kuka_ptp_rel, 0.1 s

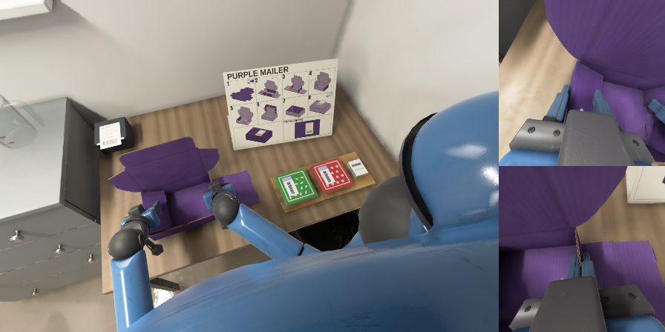R joints -32 -12 105 -26 -56 38, 476 -68 815, 70 0 -71, 1 -100 0, 6. L joints -8 -17 117 3 -57 6, 475 151 850, 67 -14 -73, -7 -99 12, 46. Torso joints 690. Base. Camera 89 -28 1599, 46 -21 -86, -42 -91 0

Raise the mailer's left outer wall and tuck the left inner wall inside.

R: GRIP(0.0)
L: PTP_REL {A1 -0.84, A2 -0.03, A3 -0.41, A4 -1.79, A5 0.42, A6 0.58}
L: GRIP(45.7)
